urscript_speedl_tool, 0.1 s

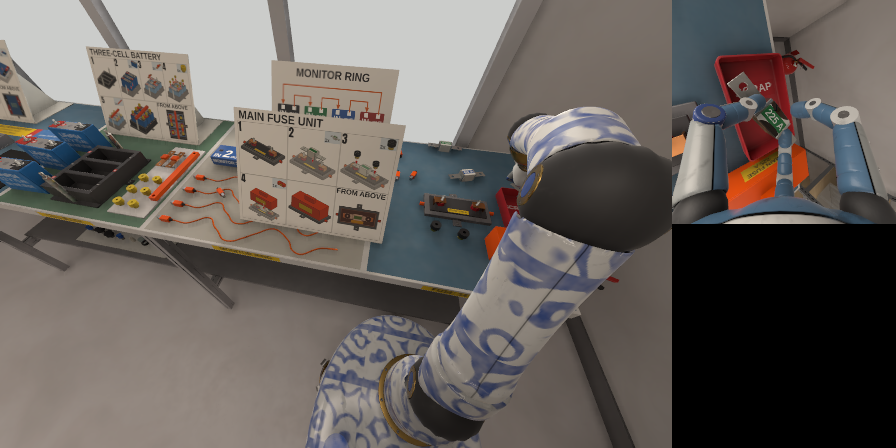R 539 434 448, 65 74 15, 56 -33 -76, 38, tips 0 -32 146, 15 9 142, -27 17 146. Base. Camera 541, 0 79 61, 100 0 0

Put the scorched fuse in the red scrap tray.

speedl(in_tool([0.022, 0.036, 0.038, -0.21, -0.16, 0.24]), a=5)
rq_move(213)
set_thumb([0.000, 0.000, 0.000])
set_index([0.000, 0.000, 0.000])
set_middle([0.000, 0.000, 0.000])
set_base([0.000, 0.000, 0.00])
